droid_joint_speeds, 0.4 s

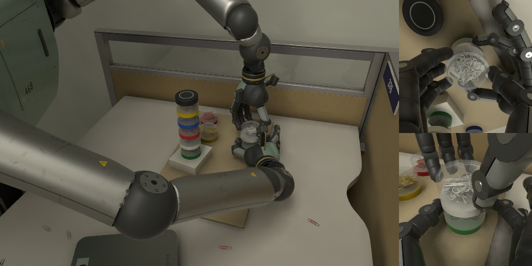R joints 64 17 -94 54 -13 51 138, 620 106 39, -7 98 -19, 99 9 6, 51, tips 0 -36 144, 23 78 145, 0 32 146, -23 77 145. L joints 114 9 -137 80 -51 30 -77, 617 114 81, 0 0 -100, 52 -85 0, 53, tips 0 38 145, 23 -24 146, 0 -33 146, -23 -24 146. Torso joints 637. Base. Camera 468 -632 609, 0 81 -59, 100 -4 -5

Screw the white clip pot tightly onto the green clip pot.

[0.00, 0.01, 0.00, 0.01, 0.00, 0.00, 0.00, 0.71, 0.000, 0.000, 0.000, 0.000, 0.000, 0.000, 0.000, 0.000, 0.000, 0.000, 0.000, 0.000, 0.00, 0.00, 0.01, -0.01, -0.01, -0.01, -2.06, 0.70, 0.000, 0.000, 0.000, 0.000, 0.000, 0.000, 0.000, 0.000, 0.000, 0.000, 0.000, 0.000, -0.003, 0.000, 0.000, 0.000]
